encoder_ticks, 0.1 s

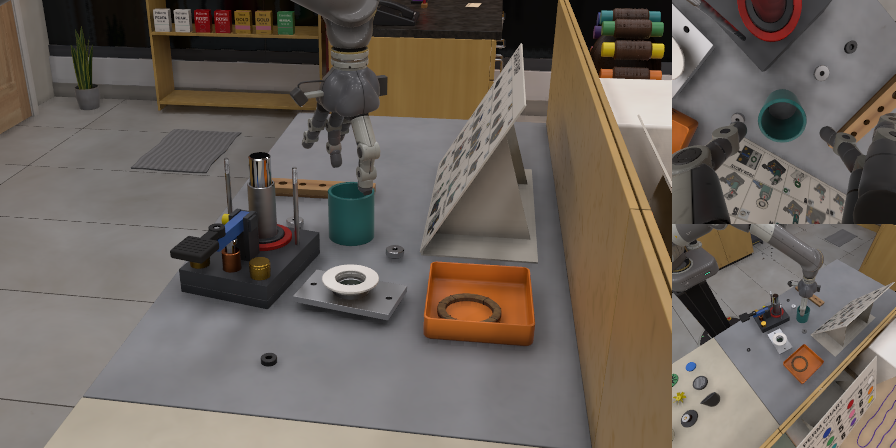R joints -31 58 2 60 -21 73 -108, 663 385 129, -1 1 -100, -50 87 2, 100, tips 0 -63 176, 30 122 159, 0 60 178, -30 124 157. Torso joints 854. Base. Camera 812 -893 625, -12 90 -42, 99 13 -2
1693,2704,2070,2730,1807,2881,824,100,0,-63,176,30,122,159,0,60,178,-30,124,157,854,0,0,2048

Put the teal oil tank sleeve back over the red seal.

1693,2709,2070,2730,1808,2876,827,100,0,-63,176,30,126,156,0,61,178,-30,125,157,853,0,0,2048
